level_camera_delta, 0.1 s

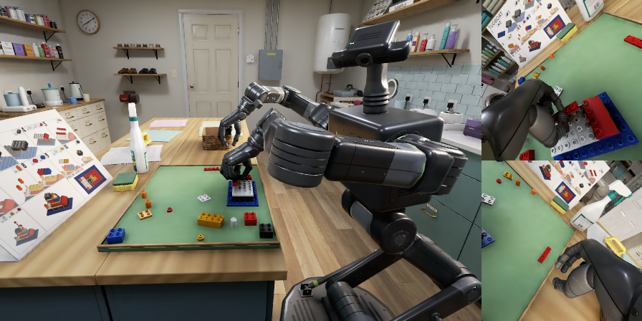R -42 278 934, -3 100 -1, -98 -3 -21, 15, tips 15 32 124, 24 62 125, 6 62 125, -10 40 66, -22 39 60. L -18 331 686, -5 100 -1, 99 5 9, 0, tips 18 -37 106, 19 -53 107, 7 -44 67, -10 -42 60, -21 -41 54. Base. Camera 392, 0 35 94, 100 -1 0

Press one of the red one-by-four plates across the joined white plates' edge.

R500500500500500500501t500500500i500500500m500500500r500501500l500500500 L500502501500502500500t501499499i500501499m500500500r500500500l500500500 B500500500
